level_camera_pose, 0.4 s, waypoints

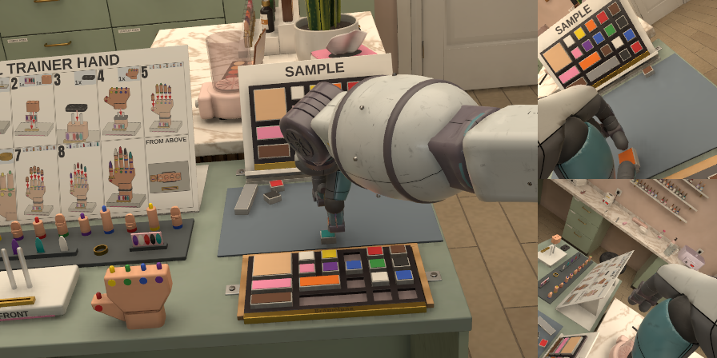R 40 162 1408, 0 100 0, -100 0 -2, 119, tips 21 -14 152, 30 130 154, 6 130 155. L 43 626 1077, 0 100 0, 6 0 -100, 8, tips 24 -37 133, 26 -76 135, 8 -54 84. Camera 628, -4 45 89, 100 10 0
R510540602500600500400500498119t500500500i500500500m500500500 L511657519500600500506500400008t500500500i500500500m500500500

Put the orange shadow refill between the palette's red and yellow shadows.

L515661505501600500504500400000t500497499i500503499
